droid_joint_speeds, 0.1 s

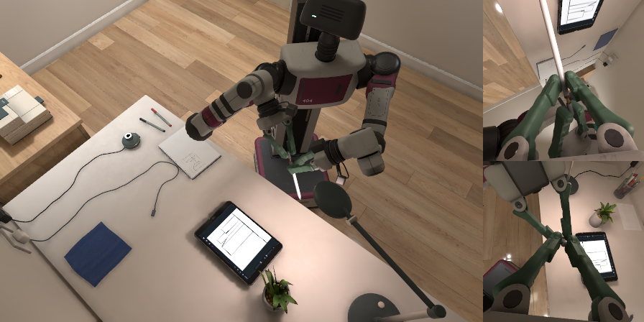R joints 63 66 127 -94 101 38, 399 -185 296, 70 34 -63, 45 -89 1, 8. L joints 78 -7 67 -121 105 115, 426 -168 256, -11 -73 -67, 83 -44 34, 7. Torso joints 563. Camera 861 -353 1062, -50 4 -86, 10 100 -1

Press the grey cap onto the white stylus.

[0.00, 0.00, 0.00, 0.00, 0.00, 0.00, 1.00, 0.00, 0.00, 0.00, 0.00, 0.00, 0.00, 1.00, 0.000]
